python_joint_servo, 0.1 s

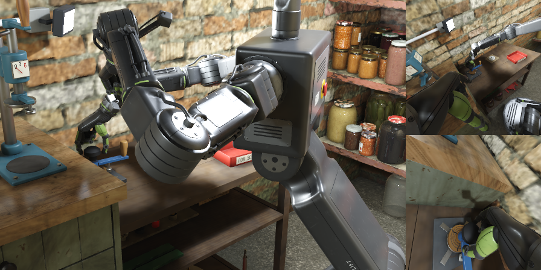R joints 67 24 -77 69 55 -51 24, 628 -81 110, 0 0 -100, 90 43 0, 38, tips 15 11 124, 14 83 125, 6 44 74, -10 40 64, -22 40 58. L joints 67 88 -34 132 123 -74 16, 289 227 410, -20 -26 -95, -77 64 -1, 72, tips 15 12 123, 15 -106 124, 6 -44 74, -10 -40 66, -21 -39 60. Torso joints 403. Base. Camera -222 1167 750, 33 -87 -37, -93 -36 1
right.servo_j([1.167, 0.412, -1.348, 1.203, 0.961, -0.883, 0.422])
right.gripper.move(0.038)
right.move_thumb(0.015, 0.011, 0.124)
right.move_index(0.014, 0.083, 0.125)
right.move_middle(0.006, 0.044, 0.074)
right.move_ring(-0.010, 0.040, 0.064)
right.move_little(-0.022, 0.040, 0.058)
left.servo_j([1.175, 1.543, -0.589, 2.297, 2.148, -1.300, 0.275])
left.gripper.move(0.072)
left.move_thumb(0.015, 0.012, 0.123)
left.move_index(0.015, -0.106, 0.124)
left.move_middle(0.006, -0.044, 0.074)
left.move_ring(-0.010, -0.040, 0.066)
left.move_little(-0.021, -0.039, 0.060)
torso.move(0.403)
base.move(0.000, 0.000, 0.000)

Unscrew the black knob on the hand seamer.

right.servo_j([1.148, 0.356, -1.341, 1.250, 0.664, -1.090, 0.941])
right.gripper.move(0.037)
right.move_index(0.014, 0.082, 0.125)
right.move_ring(-0.010, 0.040, 0.065)
right.move_little(-0.021, 0.040, 0.059)
left.move_index(0.016, -0.106, 0.124)
left.move_middle(0.006, -0.044, 0.075)
